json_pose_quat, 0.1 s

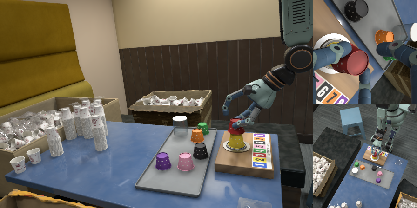R 447 99 129, 67 7 -74, 46 -82 34, 40, tips 0 -29 146, 23 13 145, -25 14 147. Camera 284 823 419, 50 -81 -29, -86 -49 -10
{"arm": {"position": [0.447, 0.099, 0.129], "rotation": [0.076, 0.884, 0.292, 0.356], "gripper": 0.040, "thumb": [0.000, -0.029, 0.146], "index": [0.023, 0.013, 0.145], "middle": [-0.025, 0.014, 0.147]}}

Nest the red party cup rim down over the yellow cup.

{"arm": {"rotation": [0.076, 0.885, 0.292, 0.355], "gripper": 0.038, "thumb": [0.000, -0.028, 0.146], "index": [0.024, 0.013, 0.146], "middle": [-0.024, 0.012, 0.146]}}
